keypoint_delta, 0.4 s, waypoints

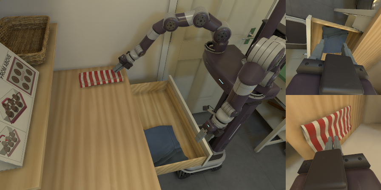R -132 852 1052, -74 65 -19, -63 -76 -15, 8. L 359 814 506, -29 95 -11, -89 -31 -32, 59. Base. Camera 1755, 5 72 69, 100 -7 0

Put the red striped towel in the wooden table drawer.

R485527499493492497503504499 L499500501502500500503499499 B500500500
